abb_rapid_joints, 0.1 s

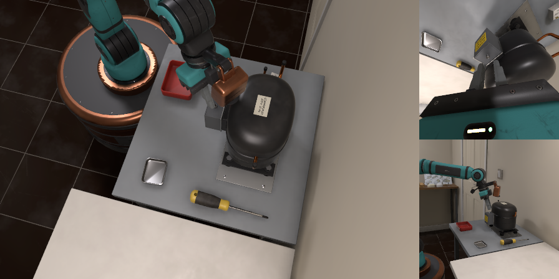R joints 12 -7 103 0 65 0, 645 -128 178, 34 -7 -94, 22 98 0, 21. Camera 876 -419 864, -24 27 -93, 79 61 -3
MoveAbsJ [12.5,-7.3,102.6,0.2,64.5,0.1], vmax, fine, tool0;
g_MoveTo 20.7;

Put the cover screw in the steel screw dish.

MoveAbsJ [12.5,-7.3,104.6,0.3,62.6,0.0], vmax, fine, tool0;
